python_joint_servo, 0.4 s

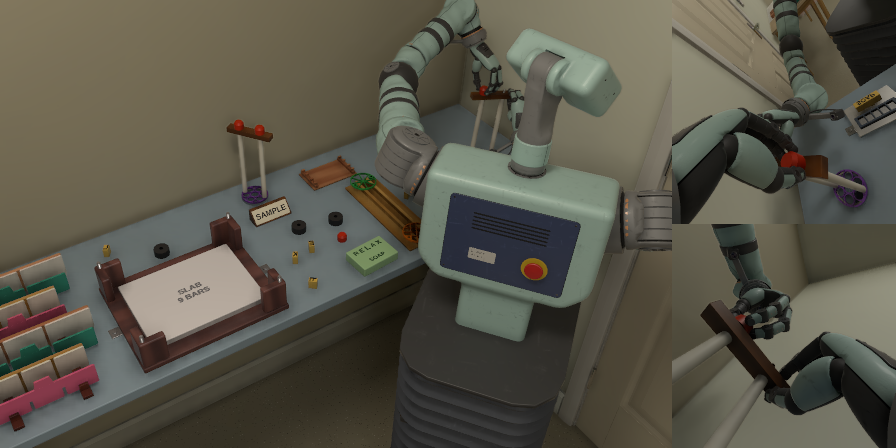R joints 53 2 -48 62 -99 -53 153, 617 122 198, 90 44 0, 0 0 100, 2, tips 13 28 104, 13 47 106, 5 38 53. L joints 84 42 -44 49 153 -126 -35, 581 185 222, 0 -1 -100, 31 95 -1, 15, tips 13 -25 105, 20 -52 106, 5 -53 105. Torso joints 251. Base. Camera -1104 -79 1221, 70 28 -66, 37 -93 0
right.servo_j([0.932, 0.040, -0.837, 1.076, -1.721, -0.919, 2.671])
right.gripper.move(0.002)
right.move_thumb(0.013, 0.028, 0.104)
right.move_index(0.013, 0.047, 0.106)
right.move_middle(0.005, 0.038, 0.053)
left.servo_j([1.464, 0.737, -0.770, 0.860, 2.672, -2.203, -0.606])
left.gripper.move(0.015)
left.move_thumb(0.013, -0.025, 0.105)
left.move_index(0.020, -0.052, 0.106)
left.move_middle(0.005, -0.053, 0.105)
torso.move(0.251)
base.move(0.000, 0.000, 0.000)

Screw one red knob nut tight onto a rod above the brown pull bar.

right.servo_j([0.931, 0.039, -0.839, 1.077, -1.722, -0.917, 2.670])
right.gripper.move(0.000)
right.move_thumb(0.016, 0.058, 0.090)
right.move_index(0.022, 0.012, 0.083)
right.move_middle(0.005, 0.038, 0.052)
left.servo_j([1.336, 0.905, -0.742, 1.241, 2.340, -1.733, -0.271])
left.gripper.move(0.020)
left.move_thumb(0.013, -0.023, 0.105)
left.move_index(0.020, -0.054, 0.106)
left.move_middle(0.005, -0.056, 0.106)
